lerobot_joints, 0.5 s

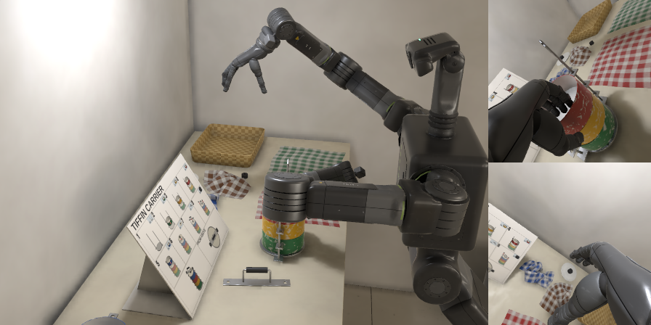R joints 113 44 -71 84 -102 97 -142, 538 -254 455, 0 0 -100, 100 0 0, 96, tips 15 -12 123, 21 106 124, 4 106 125, -13 107 122, -28 104 102. L joints 97 13 -107 130 32 -71 90, 332 -93 152, 19 -11 -98, -72 66 -22, 43, tips 15 -18 124, 21 -77 125, 4 -75 125, -13 -76 122, -27 -77 110. Torso joints 299. Base. Camera 243 1237 954, 18 -88 -44, -98 -20 0
{"right_j1.pos": 113.4, "right_j2.pos": 43.6, "right_j3.pos": -70.8, "right_j4.pos": 83.9, "right_j5.pos": -102.2, "right_j6.pos": 96.8, "right_j7.pos": -142.3, "right_grip.pos": 100, "right_thumb_x.pos": 14.9, "right_thumb_y.pos": -12.0, "right_thumb_z.pos": 123.1, "right_index_x.pos": 21.1, "right_index_y.pos": 105.6, "right_index_z.pos": 124.2, "right_middle_x.pos": 3.9, "right_middle_y.pos": 106.3, "right_middle_z.pos": 125.3, "right_ring_x.pos": -12.6, "right_ring_y.pos": 106.7, "right_ring_z.pos": 121.6, "right_little_x.pos": -28.2, "right_little_y.pos": 104.4, "right_little_z.pos": 102.2, "left_j1.pos": 97.1, "left_j2.pos": 13.1, "left_j3.pos": -106.6, "left_j4.pos": 130.0, "left_j5.pos": 31.8, "left_j6.pos": -70.9, "left_j7.pos": 89.9, "left_grip.pos": 45, "left_thumb_x.pos": 15.3, "left_thumb_y.pos": -17.8, "left_thumb_z.pos": 124.0, "left_index_x.pos": 21.4, "left_index_y.pos": -76.6, "left_index_z.pos": 125.2, "left_middle_x.pos": 3.8, "left_middle_y.pos": -75.4, "left_middle_z.pos": 125.4, "left_ring_x.pos": -12.6, "left_ring_y.pos": -75.7, "left_ring_z.pos": 121.7, "left_little_x.pos": -27.3, "left_little_y.pos": -77.2, "left_little_z.pos": 109.5, "t1.pos": 298.9, "forward.pos": 0.0, "left.pos": 0.0, "turn_left.pos": 0.0}

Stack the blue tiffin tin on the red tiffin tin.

{"right_j1.pos": 112.9, "right_j2.pos": 43.9, "right_j3.pos": -70.9, "right_j4.pos": 84.4, "right_j5.pos": -102.3, "right_j6.pos": 96.4, "right_j7.pos": -142.1, "right_grip.pos": 100, "right_thumb_x.pos": 14.9, "right_thumb_y.pos": -12.0, "right_thumb_z.pos": 123.1, "right_index_x.pos": 21.1, "right_index_y.pos": 105.6, "right_index_z.pos": 124.3, "right_middle_x.pos": 3.9, "right_middle_y.pos": 106.3, "right_middle_z.pos": 125.3, "right_ring_x.pos": -12.6, "right_ring_y.pos": 106.7, "right_ring_z.pos": 121.6, "right_little_x.pos": -28.2, "right_little_y.pos": 104.3, "right_little_z.pos": 102.2, "left_j1.pos": 102.0, "left_j2.pos": 13.7, "left_j3.pos": -102.8, "left_j4.pos": 130.9, "left_j5.pos": 39.0, "left_j6.pos": -70.6, "left_j7.pos": 88.6, "left_grip.pos": 47, "left_thumb_x.pos": 15.1, "left_thumb_y.pos": -17.4, "left_thumb_z.pos": 124.0, "left_index_x.pos": 21.4, "left_index_y.pos": -76.5, "left_index_z.pos": 125.1, "left_middle_x.pos": 3.9, "left_middle_y.pos": -76.4, "left_middle_z.pos": 125.4, "left_ring_x.pos": -12.6, "left_ring_y.pos": -76.8, "left_ring_z.pos": 121.6, "left_little_x.pos": -27.5, "left_little_y.pos": -79.1, "left_little_z.pos": 109.1, "t1.pos": 302.5, "forward.pos": 0.0, "left.pos": -0.2, "turn_left.pos": 0.0}
